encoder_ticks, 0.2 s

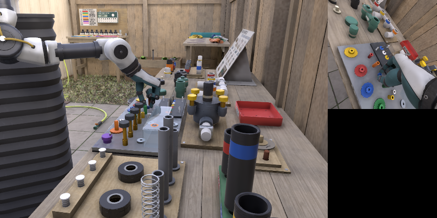R joints -6 22 98 22 -54 0, 415 -346 35, 0 0 -100, 100 4 0, 0, tips 15 36 125, 16 59 126, 6 44 68, -10 41 61, -22 40 55. Torso joints 450. Base. Camera 127 -1180 326, 36 87 -33, 92 -39 0
1976,2299,3160,2293,1433,2053,0,15,36,125,16,59,126,6,44,68,-10,41,61,-22,40,55,450,0,0,2048

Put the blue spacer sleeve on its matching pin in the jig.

2019,2286,3174,2280,1377,2056,0,16,41,123,17,54,125,6,44,68,-10,41,61,-22,40,55,450,0,0,2048
